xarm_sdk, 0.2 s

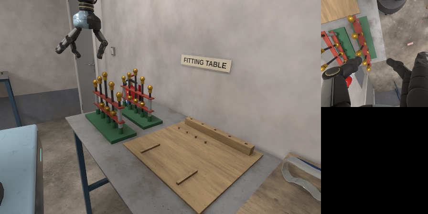R 394 629 395, -5 1 -100, -98 17 5, 69, tips 0 -48 175, 30 119 162, 0 45 178, -30 125 157. Camera 219 -256 466, 52 78 -36, 84 -54 4
arm.set_servo_cartesian([394.4, 628.5, 394.7, 177.0, 0.3, -99.6])
arm.set_gripper_position(385)
arm.move_thumb(0.0, -47.5, 175.4)
arm.move_index(30.3, 118.6, 162.3)
arm.move_middle(0.0, 44.8, 177.7)
arm.move_ring(-30.3, 124.9, 156.7)

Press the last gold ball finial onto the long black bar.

finish()
